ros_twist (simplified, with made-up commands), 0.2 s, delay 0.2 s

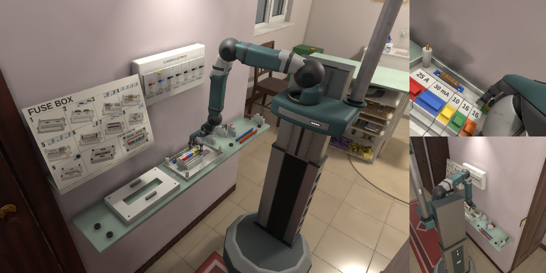R 215 -450 56, 20 15 -97, 1 -99 -16, 40, tips 16 8 125, 16 82 126, 6 45 63. Base. Camera 1066 349 936, -63 -54 -56, -67 75 3

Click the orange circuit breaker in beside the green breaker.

twist: {linear: {x: -0.025, y: -0.009, z: 0.106}, angular: {x: -0.06, y: 0.05, z: -0.03}}
gripper: {position: 0.053}
thumb: {thumb_x: -0.001, thumb_y: -0.035, thumb_z: 0.000}
index: {index_x: 0.000, index_y: 0.044, index_z: 0.000}
middle: {middle_x: 0.000, middle_y: -0.005, middle_z: 0.025}
cmd_vel: {linear: {x: 0.000, y: 0.000}, angular: {z: 0.00}}
